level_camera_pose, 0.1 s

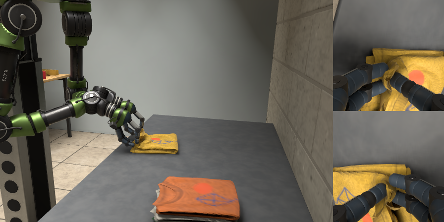R -128 423 1082, 49 87 -3, -86 49 14, 1, tips 0 -9 144, 12 9 146, -12 9 146. L -123 422 1210, 49 87 -1, 87 -49 7, 0, tips 0 9 144, 12 -9 145, -12 -8 145. Base. Camera 1268, 0 26 97, 100 -1 0
R468606520549587497414549514001t500500500i500500500m500500500 L469605552549587499587451507000t500500500i500500500m500500500 B500500500

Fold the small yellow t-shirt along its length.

R467606521545589498412545515008t500495501i500504501m500504501 L469606552545590499589456507000t500498500
